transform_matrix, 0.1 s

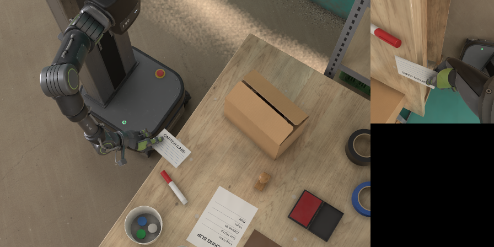R 405 -265 2, 61 79 -1, 0 -1 -100, 0, tips 19 45 113, 25 59 112, 6 59 115, -12 46 64, -26 44 58. Camera 901 -708 2008, -21 25 -94, 83 56 -4
matrix: 0.789 -0.003 0.614 0.405 -0.614 -0.008 0.789 -0.265 0.003 -1.000 -0.009 0.002; gripper: 0.000; thumb: 0.019 0.045 0.113; index: 0.025 0.059 0.112; middle: 0.006 0.059 0.115; ring: -0.012 0.046 0.064; little: -0.026 0.044 0.058

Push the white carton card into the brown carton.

matrix: 0.789 -0.003 0.614 0.405 -0.614 -0.008 0.789 -0.265 0.002 -1.000 -0.009 0.002; thumb: 0.022 0.059 0.107; index: 0.025 0.056 0.111; middle: 0.006 0.055 0.114; little: -0.026 0.044 0.059
